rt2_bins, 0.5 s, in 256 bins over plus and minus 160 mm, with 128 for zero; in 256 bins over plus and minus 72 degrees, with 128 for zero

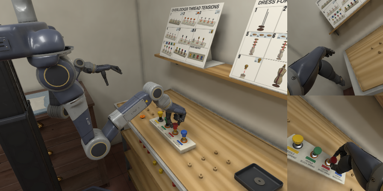R 522 -179 86, 0 0 -100, 100 -1 0, 11, tips 15 28 124, 16 65 125, 6 44 63, -10 41 57, -22 41 52. L 399 351 201, 50 0 -87, -87 0 -50, 96, tips 15 12 123, 21 -106 124, 4 -106 125, -13 -107 122, -28 -104 102. Base. Camera 93 -819 589, 36 84 -41, 90 -43 -8

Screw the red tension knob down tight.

0 128 127 128 128 128 24 255 128 128 128 128 128 128 128 128 128 127 129 127 128 128 128 128 128 128 128 128 128 0 128 128 128 128 128 128 128 128 128 128 128 128 128 128 128 128 128 128
